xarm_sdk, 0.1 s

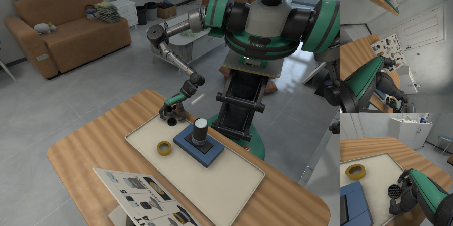R 468 -259 17, 44 15 -89, 33 -94 1, 36, tips 15 12 112, 15 82 113, 6 43 74, -10 40 66, -22 39 59. L 495 239 334, 12 -98 17, -95 -6 32, 96, tips 15 12 123, 21 -106 124, 4 -106 125, -13 -107 122, -28 -104 102. Base. Camera 991 11 667, -62 -33 -71, -44 90 -3
right.set_servo_cartesian([468.1, -259.1, 16.9, 179.6, -27.7, 19.6])
right.set_gripper_position(318)
right.move_thumb(15.2, 11.6, 111.7)
right.move_index(15.2, 81.8, 112.6)
right.move_middle(6.3, 43.3, 74.2)
right.move_ring(-9.9, 40.1, 65.7)
right.move_little(-21.7, 39.1, 59.2)
left.set_servo_cartesian([495.4, 239.0, 334.0, 61.6, -68.8, 33.7])
left.set_gripper_position(850)
left.move_thumb(15.0, 12.0, 123.1)
left.move_index(21.1, -105.6, 124.2)
left.move_middle(4.0, -106.2, 125.3)
left.move_ring(-12.6, -106.9, 121.5)
left.move_little(-28.1, -104.4, 102.2)
base.move(0.0, 0.0, 0.0)

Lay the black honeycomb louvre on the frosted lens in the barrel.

right.set_servo_cartesian([472.2, -257.4, 6.6, 179.6, -27.7, 19.7])
right.set_gripper_position(317)
right.move_thumb(15.1, 11.5, 111.2)
right.move_index(15.3, 81.4, 112.2)
right.move_middle(6.3, 43.4, 73.6)
right.move_ring(-10.0, 40.9, 65.0)
right.move_little(-21.5, 39.1, 59.2)
left.set_servo_cartesian([495.2, 239.0, 334.1, 61.6, -68.8, 33.7])
base.move(-0.2, 0.0, 0.0)
